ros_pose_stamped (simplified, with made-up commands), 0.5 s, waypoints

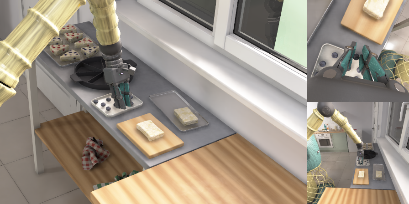R 725 -147 55, -1 -35 -94, -100 2 0, 19. Base. Camera -395 -1335 1105, 62 57 -54, 70 -71 5
pose: {position: {x: 0.7253, y: -0.1472, z: 0.0547}, orientation: {x: 0.688, y: -0.703, z: 0.124, w: 0.130}}
gripper: {position: 0.0192}
base: {forward: 0.0000, left: 0.0000, turn_left: 0.000}

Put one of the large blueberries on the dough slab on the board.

pose: {position: {x: 0.7145, y: -0.2620, z: 0.0759}, orientation: {x: 0.846, y: -0.502, z: 0.153, w: 0.092}}
gripper: {position: 0.0188}
